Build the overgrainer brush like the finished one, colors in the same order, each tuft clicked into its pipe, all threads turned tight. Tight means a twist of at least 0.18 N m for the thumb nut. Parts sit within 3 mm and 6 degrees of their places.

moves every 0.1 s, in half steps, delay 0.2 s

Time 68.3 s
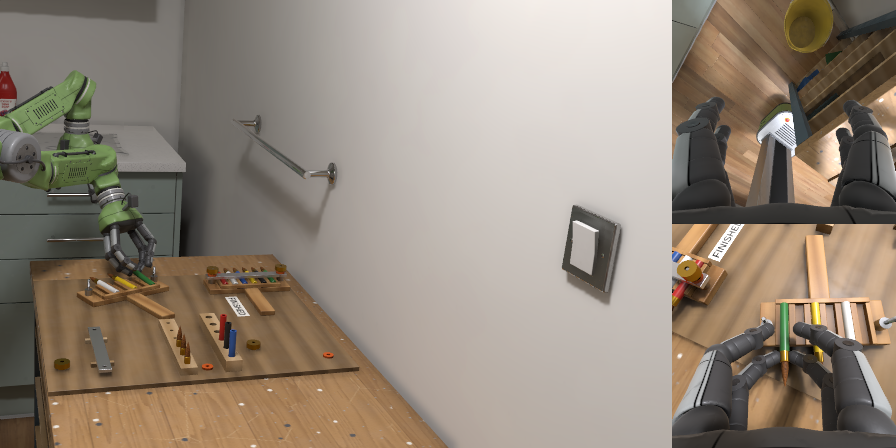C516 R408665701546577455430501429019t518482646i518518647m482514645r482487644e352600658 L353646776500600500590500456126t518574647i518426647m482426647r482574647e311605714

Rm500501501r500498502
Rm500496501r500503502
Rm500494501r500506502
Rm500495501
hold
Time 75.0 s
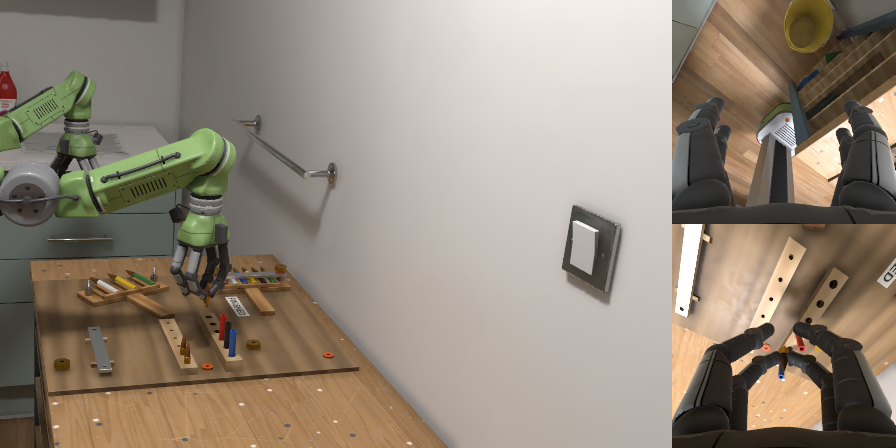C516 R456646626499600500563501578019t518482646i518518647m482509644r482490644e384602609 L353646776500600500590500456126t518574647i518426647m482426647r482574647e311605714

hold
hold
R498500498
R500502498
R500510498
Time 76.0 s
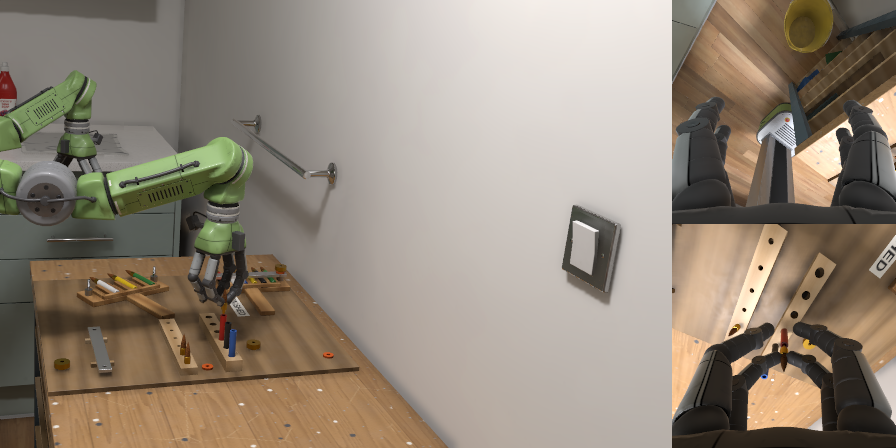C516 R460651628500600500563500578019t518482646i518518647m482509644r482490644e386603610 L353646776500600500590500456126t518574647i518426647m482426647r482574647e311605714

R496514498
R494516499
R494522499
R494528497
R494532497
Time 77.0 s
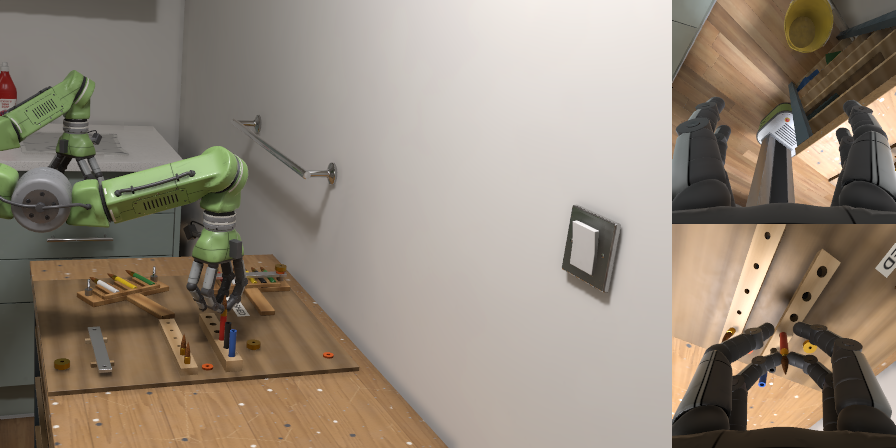C516 R460654628503600500563498578019t518482646i518518647m482510642r482491642e385606610 L352646776500600500590500456126t518574647i518426647m482426647r482574647e312605715

R498502496
R500494496
R498492496
hold
hold
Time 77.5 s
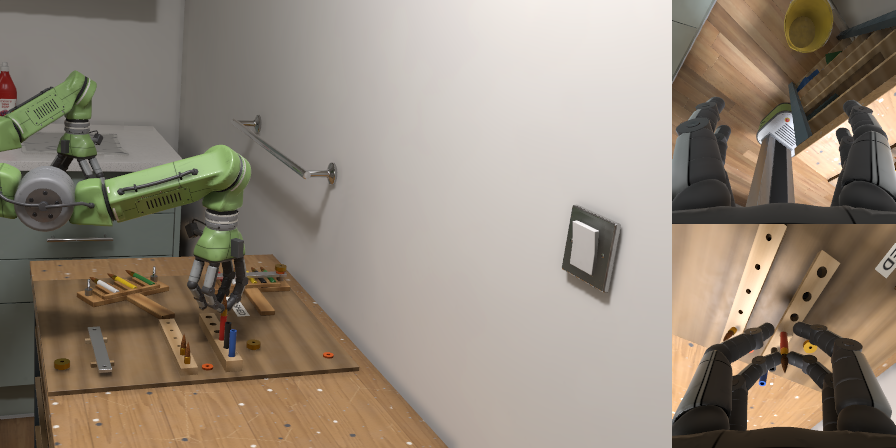C516 R460653628500600500563500578019t518482646i518518647m482510643r482491643e386605610 L353646776500600500590500456126t518574647i518426647m482426647r482574647e311605714

hold
hold
hold
Rm500499498r500501498
Rm500510498r500490498
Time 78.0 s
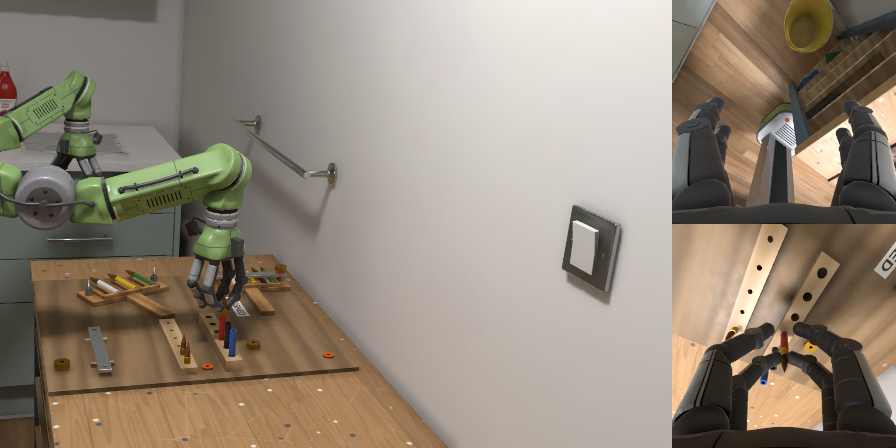C516 R460653628500600500563500578019t518482646i518518647m482510643r482490643e386605610 L353646776500600500590500456126t518574647i518426647m482426647r482574647e311605714

hold
Rm500510497r500490497
Rm500508502r500492502
Rm500503504r500497504
Rm500498504r500502504
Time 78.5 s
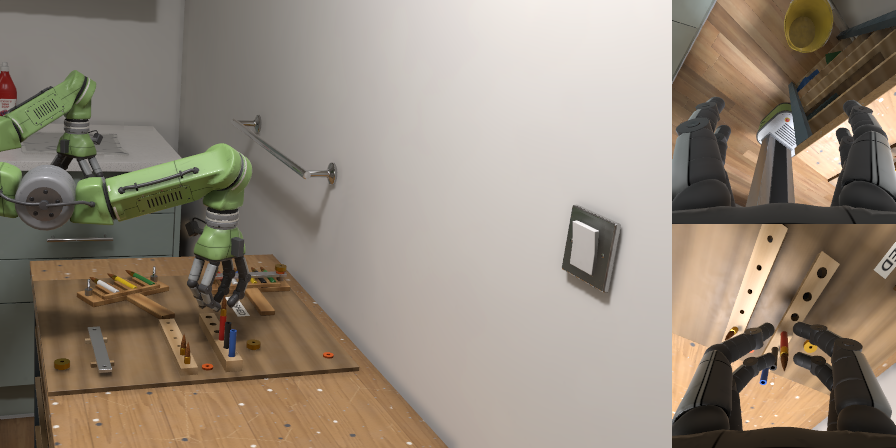C516 R460653628500600500563500578019t518482646i518518647m482521641r482479641e386605610 L353646776500600500590500456126t518574647i518426647m482426647r482574647e311605714

Rm500497503r500503503
Rr500502502
hold
hold
R496508500481502478500
R494518503462502454500
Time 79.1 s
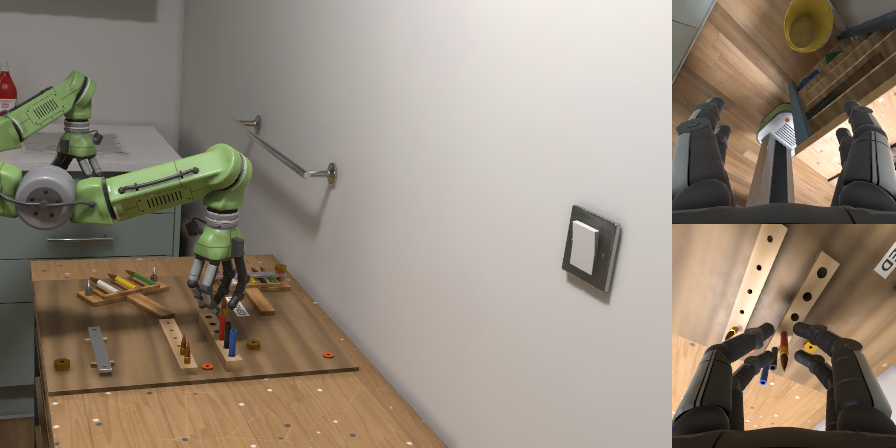C516 R460653628500600500563500578020t518482647i518518647m482520646r482480646e386605610 L353646776500600500590500456126t518574647i518426647m482426647r482574647e311605714

R490520503456500447500
R492516503455500445500e418556520
R496518500456500447500
R498520500460500450500
R500514500476498469500
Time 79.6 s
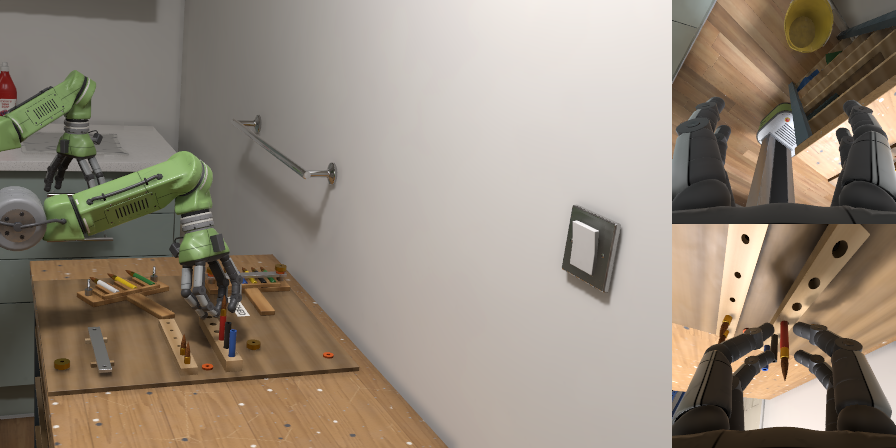C516 R460657627540586467564500577020t518482647i518518647m482520646r482480646e366620615 L353646776500600500590500456126t518574647i518426647m482426647r482574647e311605714

R500504498490498487500
hold
hold
Rm500490501r500509500
Rm500483496r500517496
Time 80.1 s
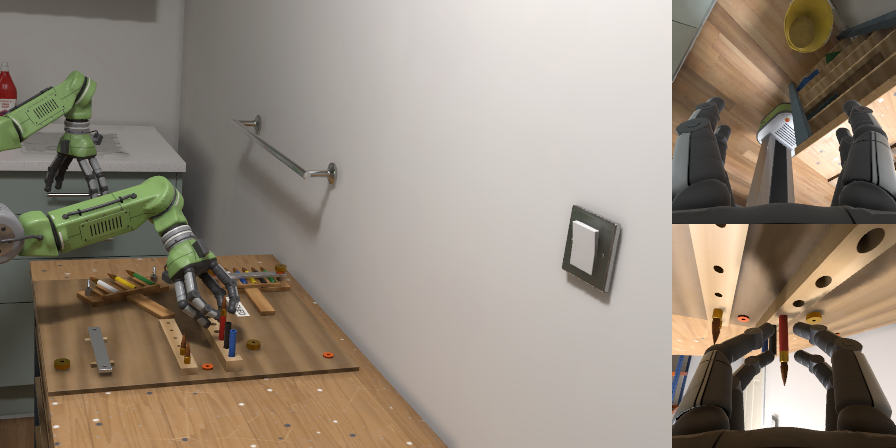C516 R461659627555570455563500577020t518482647i518518647m482520646r482480646e360624615 L353646776500600500590500456126t518574647i518426647m482426647r482574647e311605714

Rm500482495r500518495
Rm500486494r500514495
Rm500480490r500520491
Rm500479490
hold
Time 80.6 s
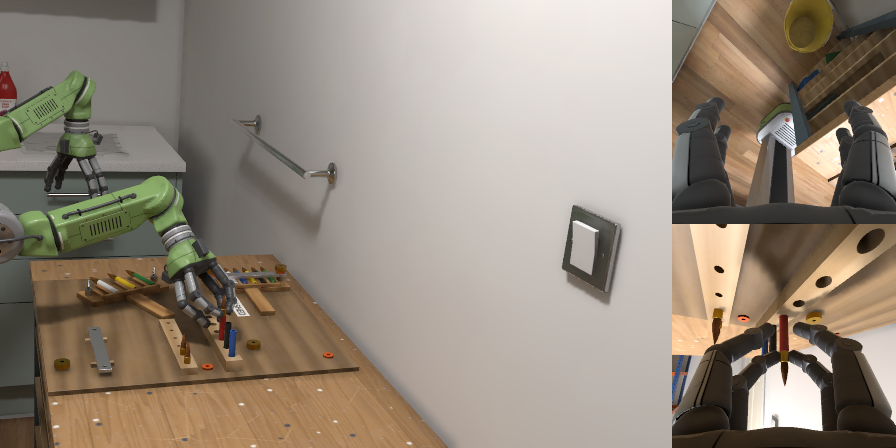C516 R461659627555570455563500577019t518482647i518518647m482511646r482489646e361624615 L353646776500600500590500456126t518574647i518426647m482426647r482574647e311605714

hold
Rm500480490
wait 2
R498474500
R490452503502494502500
R464454516508468513500
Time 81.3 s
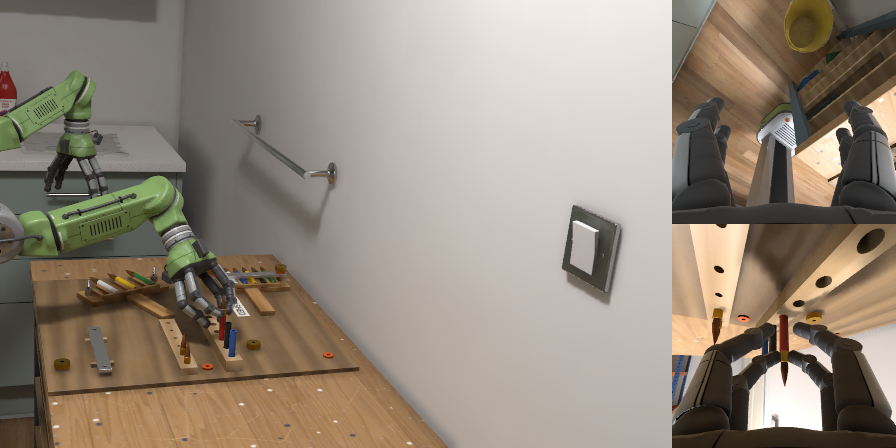C516 R461656627555570455563500578019t518482646i518518647m482511646r482489646e361624616 L353646776500600500590500456126t518574647i518426647m482426647r482574647e311605714

R435468530513438525500
R418486538514418535500
R412500540509406543500
R414506544501402546500
R417510550495402545500
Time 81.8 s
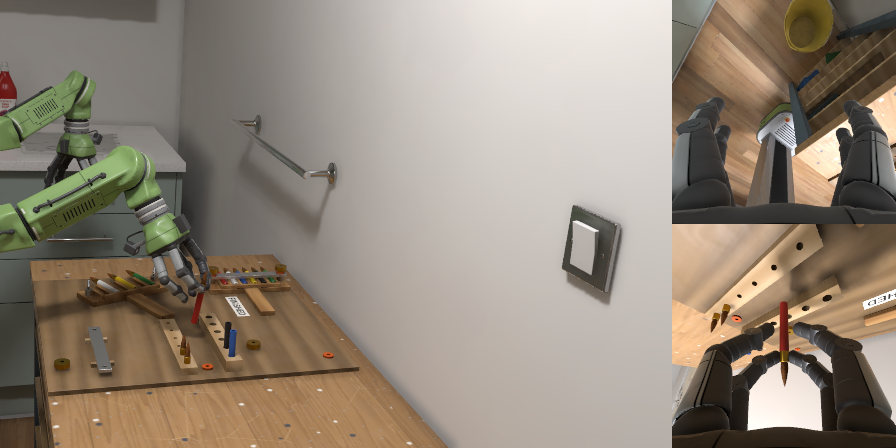C516 R443650637550587495509501600019t518482646i518518647m482511646r482489646e349624607 L353646776500600500590500456126t518574647i518426647m482426647r482574647e311605714

R421510551487402544500
R424510553479400543500
R424508557472400537500
R424508561465400530500
R425508563460402523500
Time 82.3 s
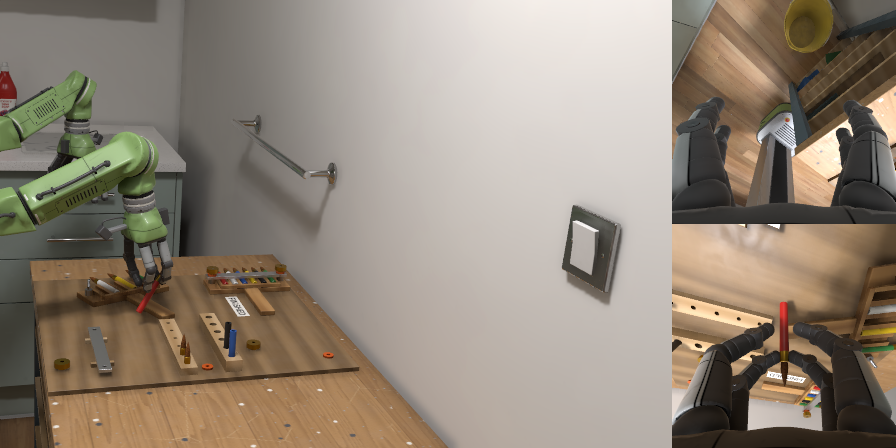C516 R421653652507600506424501565019t518482646i518518647m482511646r482489646e353613610 L353646776500600500590500456126t518574647i518426647m482426647r482574647e311605714

R423508567459402515500
R423510569456402505500
R423512569457404497500
R425510565463412492500e459478549
R432508556468422488500
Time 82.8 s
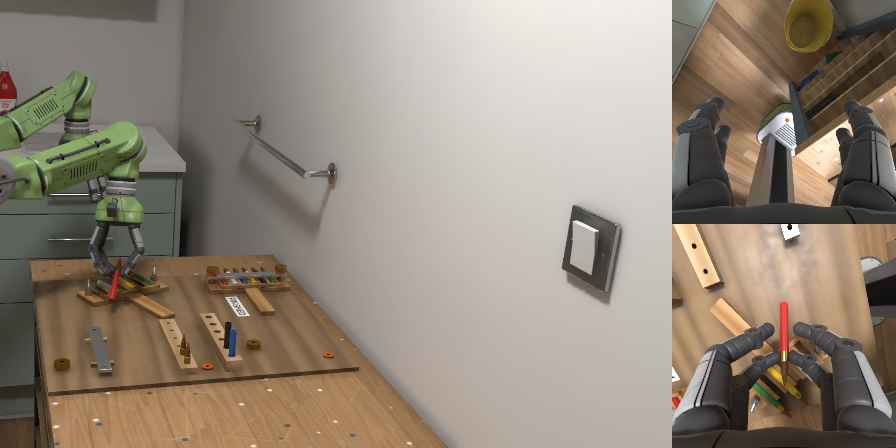C516 R400656670509595469403501477019t518482646i518518647m482511646r482489646e350601627 L353646776500600500590500456126t518574647i518426647m482426647r482574647e311605714

R443508545476436487500
R456508533484452488500
R476504517493474493500
R492502503498492498500
hold
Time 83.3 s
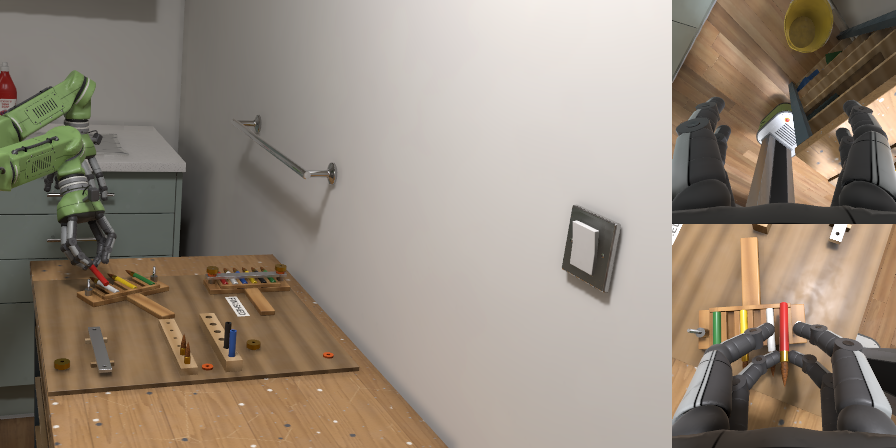C516 R388658682538584462428500430019t518482646i518518647m482511646r482489646e341600632 L353646776500600500590500456126t518574647i518426647m482426647r482574647e311605714

R500498498
hold
hold
hold
R500498496
hold
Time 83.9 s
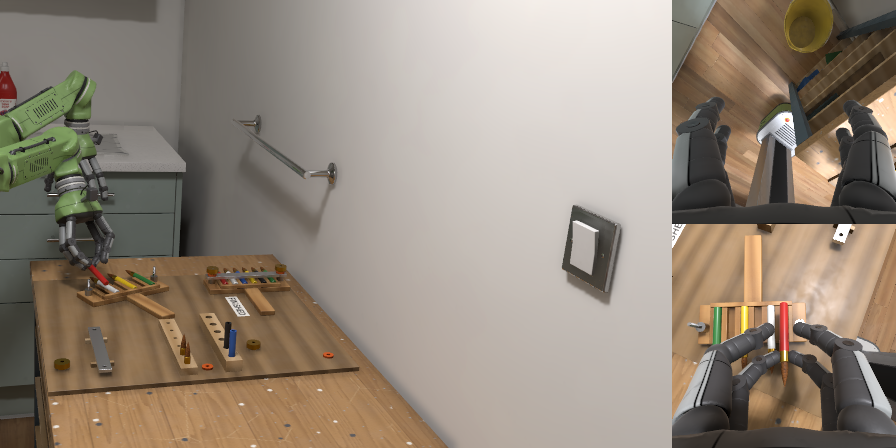C516 R388658682538584461429500430019t518482646i518518647m482511646r482489646e341600632 L353646776500600500590500456126t518574647i518426647m482426647r482574647e311605714

hold
hold
R500508496
R499518494500498500500
R498520496
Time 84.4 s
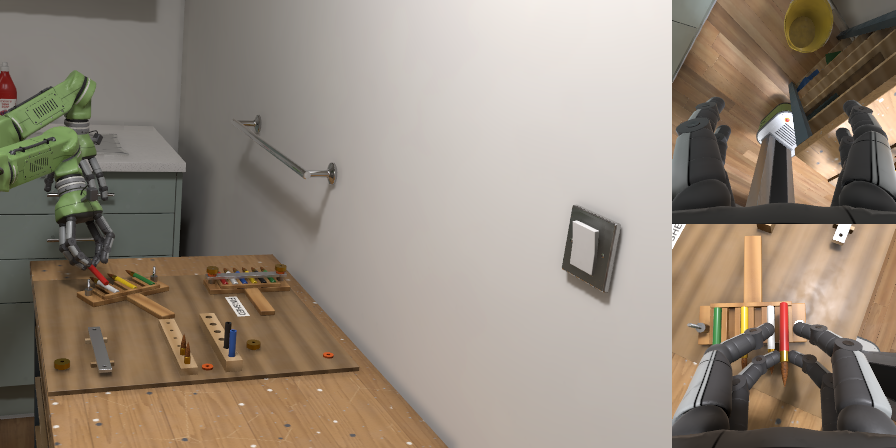C516 R388658682538584462429500430019t518482646i518518647m482511646r482489646e341600632 L353646776500600500590500456126t518574647i518426647m482426647r482574647e311605714

R498516498
R500510498
R500508496
R500506496
R502502496
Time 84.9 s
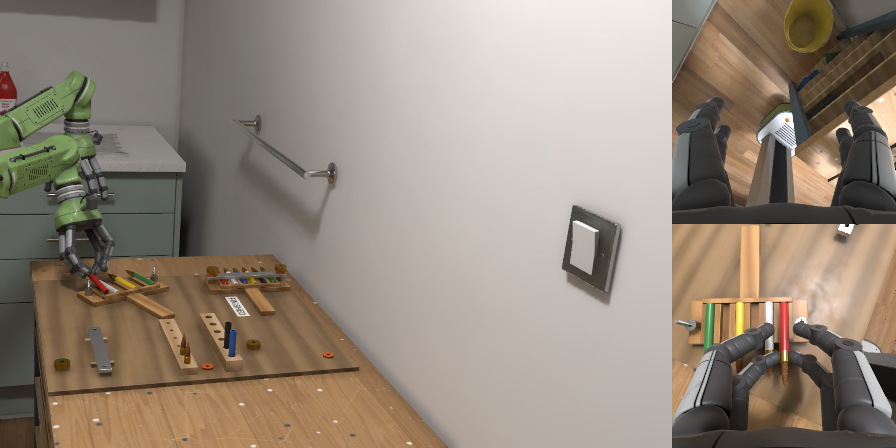C516 R388663681538584462429500429019t518482646i518518647m482511646r482489646e341603632 L353646776500600500590500456126t518574647i518426647m482426647r482574647e311605714

R503500494
R503498492
hold
hold
R500500498
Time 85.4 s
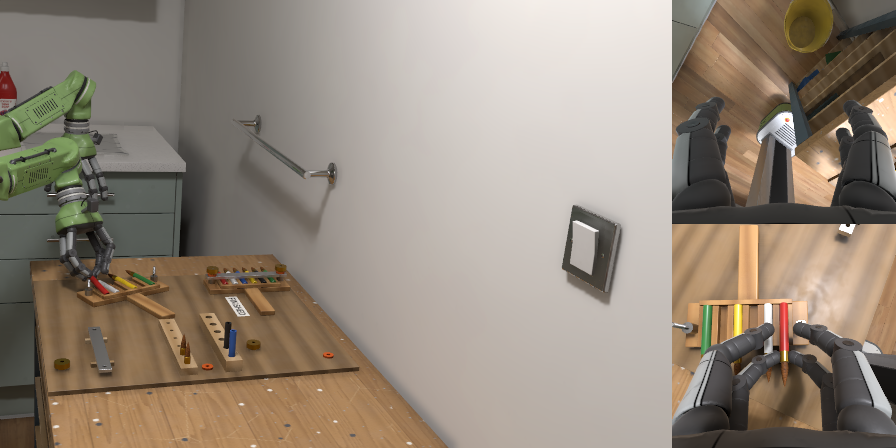C516 R389663681538584462429500429019t518482646i518518647m482511646r482489646e341603631 L353646776500600500590500456126t518574647i518426647m482426647r482574647e311605714

hold
Rm500501499r500498499
Rm500510500r500490500
Rm500512499r500488499
Rm500512500r500489500
Rm500502501r500499501
Rm500496501r500504501
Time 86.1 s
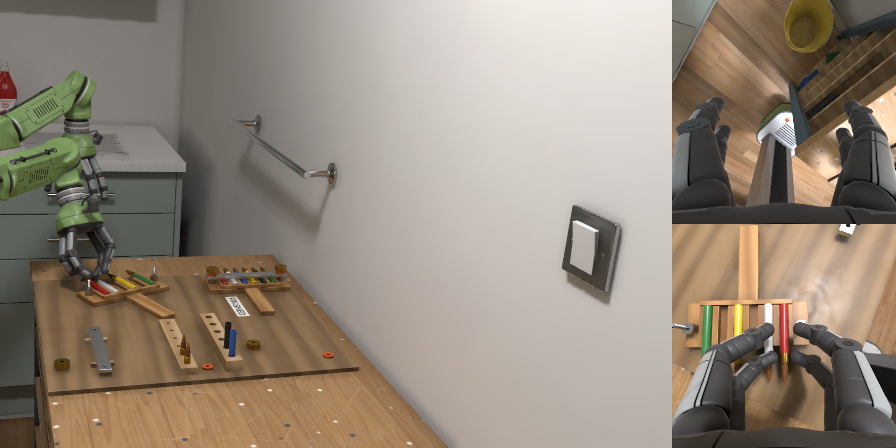C516 R389663681538584462429500429019t518482646i518518647m482520645r482480645e341603631 L353646776500600500590500456126t518574647i518426647m482426647r482574647e311605714

Rm500494501r500506501
hold
hold
hold
R515470476504522502500
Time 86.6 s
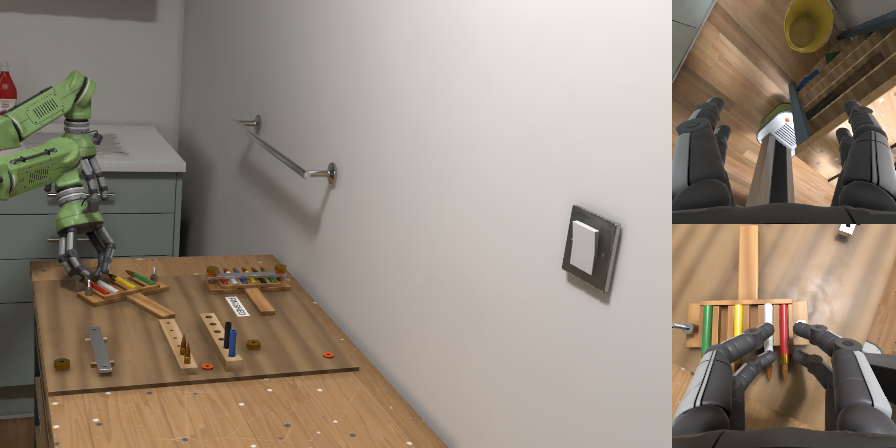C516 R389663681538584462429500429020t518482647i518518647m482517646r482483646e341603631 L353646776500600500590500456126t518574647i518426647m482426647r482574647e311605714

R533444452509548505500
R548458430513574507500
R561484415515592506500
R564496408517600504500
R564498408518602502500
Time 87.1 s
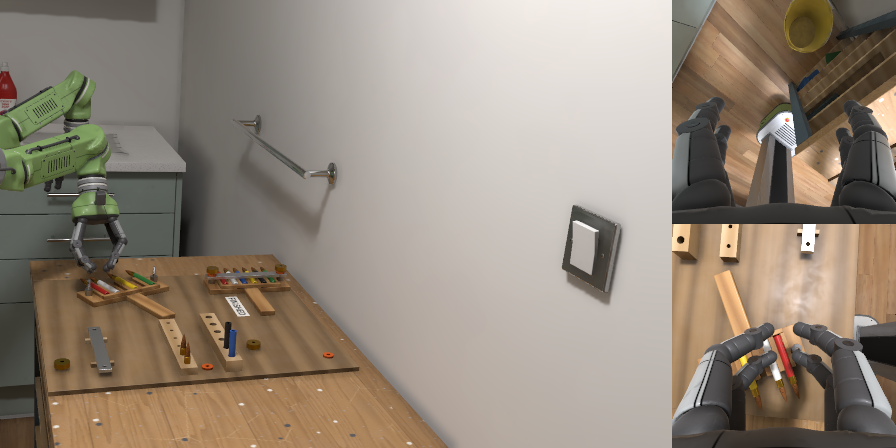C516 R398655667513589457404501473020t518482647i518518647m482517646r482483646e349598628 L353646776500600500590500456126t518574647i518426647m482426647r482574647e311605714

R560498411518600498500
R559498415517600494500e537512453
R557498417515598490500e529510452
R559498417513598486500e523508453
R559498421510598485500e519512456 Le502498502
